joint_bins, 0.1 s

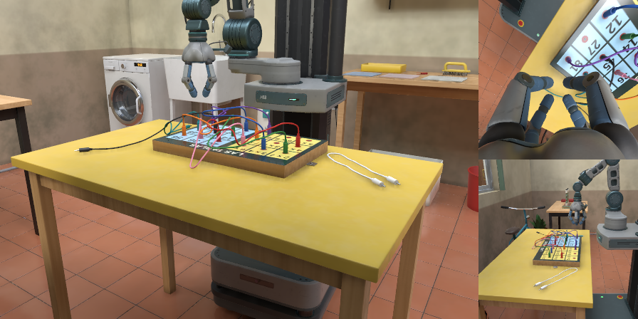R joints 98 -91 -1 137 0 44 6, 294 -194 145, 0 1 -100, 98 -22 0, 32, tips 0 -25 158, 25 0 157, 0 26 157, -26 0 158. Torso joints 573. Base. Camera 1447 556 349, -84 -44 -31, -46 89 -1

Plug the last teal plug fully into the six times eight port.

132 144 145 123 128 116 88 52 128 128 128 128 128 128 128 128 128 128 128 128 128 128 128 128
